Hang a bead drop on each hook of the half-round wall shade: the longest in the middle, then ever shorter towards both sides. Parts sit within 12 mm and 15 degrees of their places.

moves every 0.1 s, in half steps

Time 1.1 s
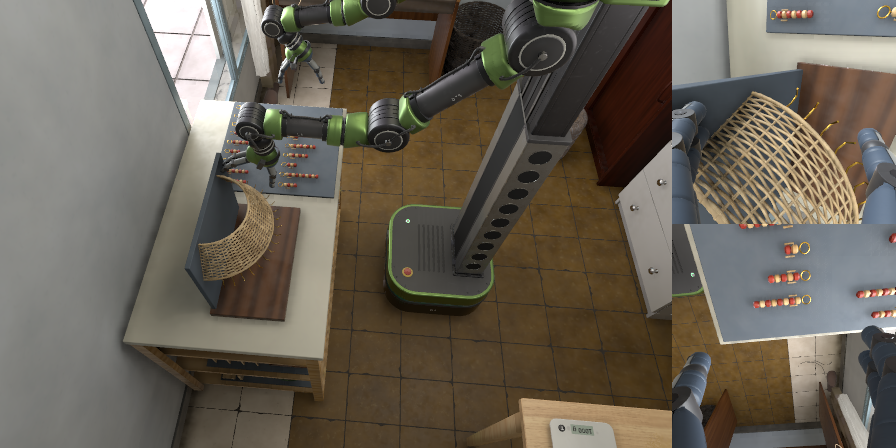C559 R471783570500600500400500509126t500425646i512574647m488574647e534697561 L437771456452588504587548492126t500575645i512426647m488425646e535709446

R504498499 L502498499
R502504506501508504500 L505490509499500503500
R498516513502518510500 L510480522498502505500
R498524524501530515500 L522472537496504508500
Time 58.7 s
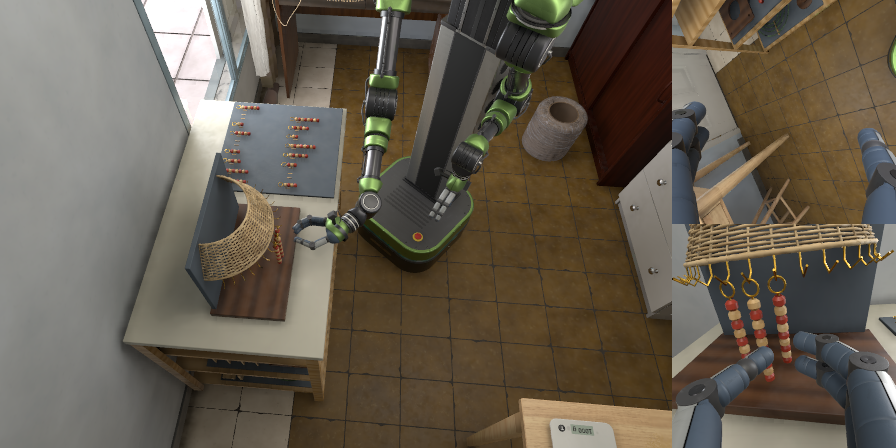C559 R473804424401511490491503600017t500482646i512517647m488516647e539769526 L593829461468585458551553568126t500575645i512426647m488426646e653778542

R518526549482478492500
R499528562479474488500
R485530576477470483500
R477528585477468478500
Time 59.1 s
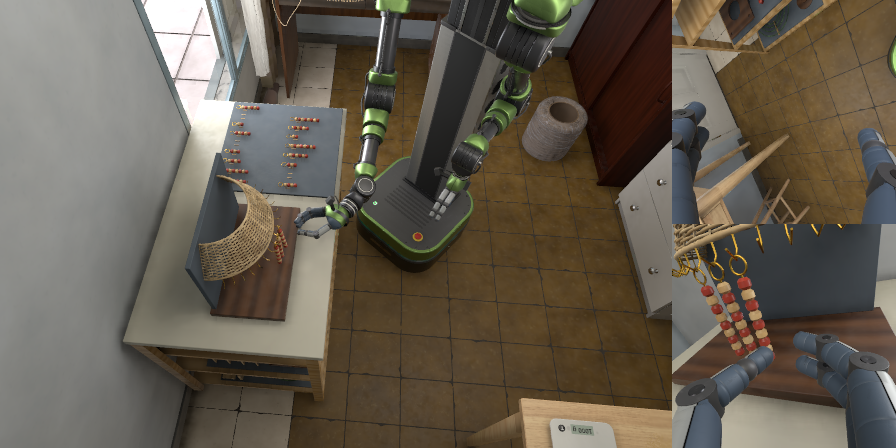C559 R473810434406518472475518595018t500482646i512517647m488517647e540781546 L593829461468585458551553568126t500575645i512426647m488426646e653778542

R473524595482470473500
R469518603485472469500
R468512607488476466500
R468510611491478463500
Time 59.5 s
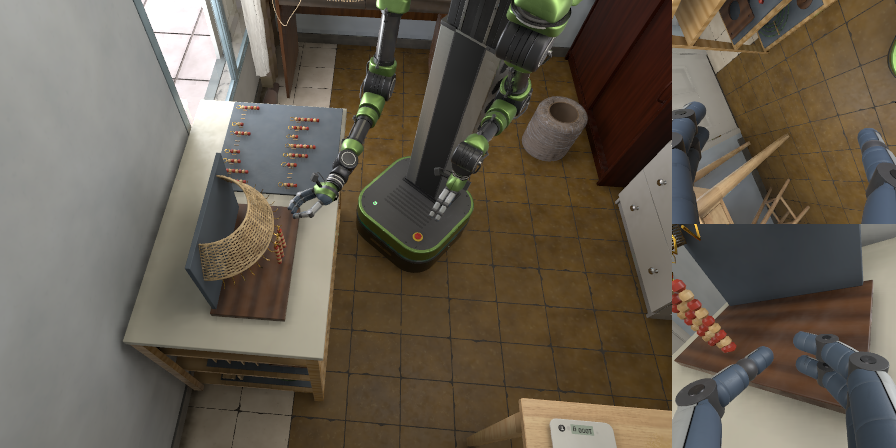C559 R468814452417532454464532588018t500482646i512517647m488517647e542788569 L593829462468585458551553568126t500575645i512426647m488426646e653778542

R471504615495480462500
R474502616498484458500
R480500616504490458500
R484498614508494457500
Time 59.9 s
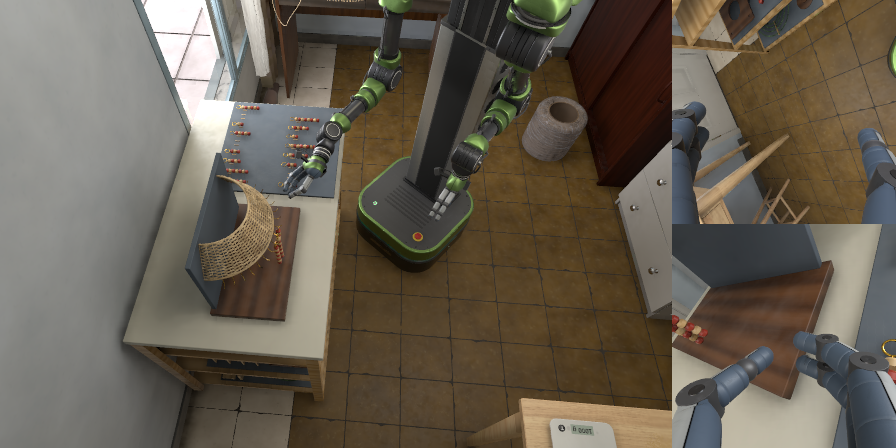C559 R463815473433552447466542584018t500482646i512517647m488517647e547790584 L593829462468585458551553568126t500575645i512426647m488426646e653778542

R487498613512498457500
R491498610517500458500
R496500608519504459500
R502500606522506460500
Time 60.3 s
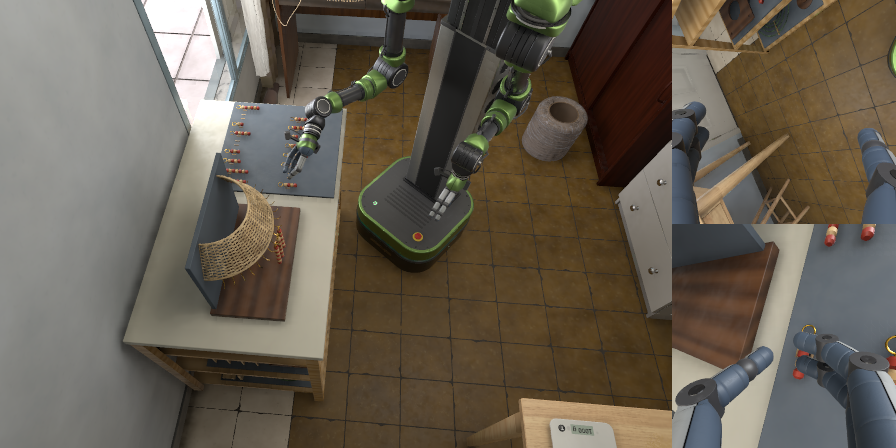C559 R462815493450573453477541588018t500482646i512517647m488517647e553789588 L593829462468585458551553568126t500575645i512426647m488426646e653778542

R507500602524508461500
R509500597527508463500
R510504594527510463500
R513506589528510465500
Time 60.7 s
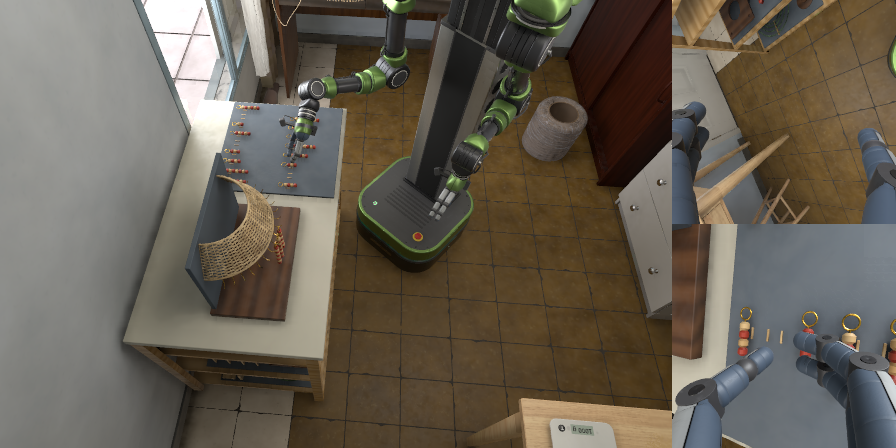C559 R464816512467589469491530595018t500482646i512517647m488517647e554789588 L593829462468585458551553568126t500575645i512426647m488426646e653778542

R515510584528510465500
R515514577530510466500
R515516571530510466500
R516518562528510466500
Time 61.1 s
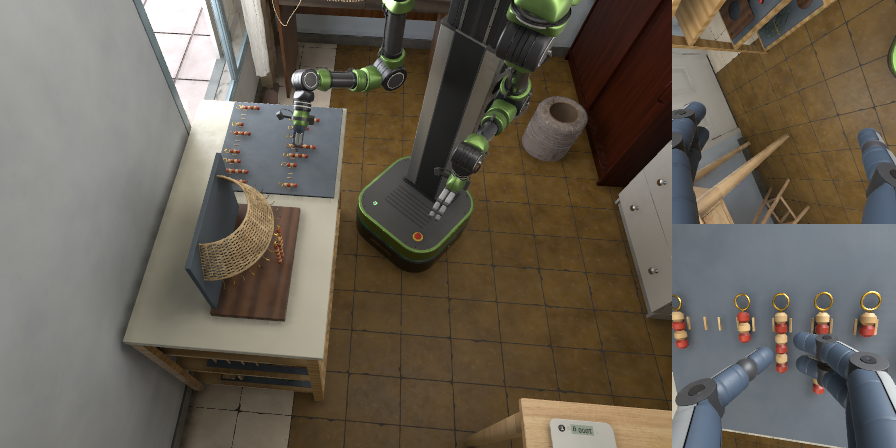C559 R467819526486598487502513599018t500482646i512517647m488517647e552790586 L593829462468585458551553568126t500575645i512426647m488426646e653778542

R515518552525510468500
R511516543520510474500
R508510527514506484500
R504504511508502493500
